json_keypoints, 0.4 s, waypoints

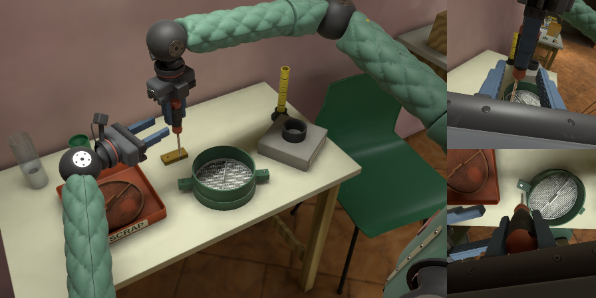R 775 70 282, 0 0 -100, -17 -99 0, 33. L 785 126 278, -17 -98 -6, -99 17 0, 46. Camera 190 665 940, 43 -59 -68, -81 -59 -1
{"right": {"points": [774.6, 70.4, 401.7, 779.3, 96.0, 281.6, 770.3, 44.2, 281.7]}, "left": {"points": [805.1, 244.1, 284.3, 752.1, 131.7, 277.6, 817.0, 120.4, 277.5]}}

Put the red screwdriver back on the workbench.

{"right": {"points": [774.7, 70.2, 401.8, 776.5, 79.8, 281.8, 773.2, 60.1, 281.9]}, "left": {"points": [793.7, 189.2, 279.6, 740.6, 76.7, 273.6, 806.0, 65.4, 273.9]}}
